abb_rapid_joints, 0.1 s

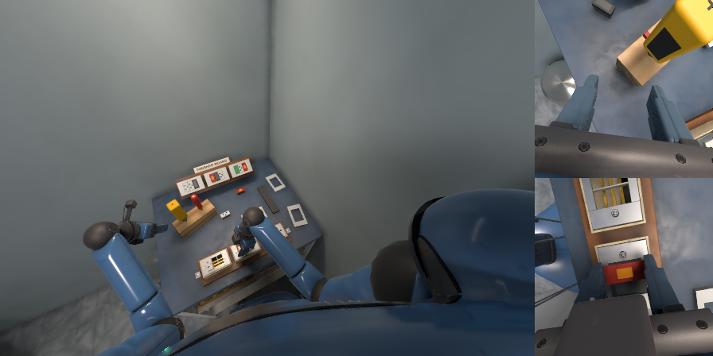R joints -28 -1 109 19 -100 -67, 371 22 84, -5 34 -94, 99 16 1, 46. L joints 24 5 116 21 -100 141, 512 316 178, 46 -19 -87, -39 -92 0, 58. Torso joints 750. Base. Camera 103 -22 850, 60 -18 -78, -28 -96 0
T_ROB_R: MoveAbsJ [-28.0,-1.3,109.3,19.4,-100.4,-66.7], vmax, fine, tool0;
T_ROB_R: g_MoveTo 45.7;
T_ROB_L: MoveAbsJ [23.6,5.3,116.5,21.4,-99.6,141.4], vmax, fine, tool0;
T_ROB_L: g_MoveTo 57.7;
Set_torso [750.1];
Set_base [0.0,0.0,0.0];

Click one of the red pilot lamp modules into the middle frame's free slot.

T_ROB_R: MoveAbsJ [-28.0,-1.4,108.5,19.3,-99.6,-67.0], vmax, fine, tool0;
T_ROB_R: g_MoveTo 36.7;
T_ROB_L: MoveAbsJ [23.6,5.3,116.4,21.5,-99.6,141.4], vmax, fine, tool0;
Set_base [0.1,-0.1,0.0];
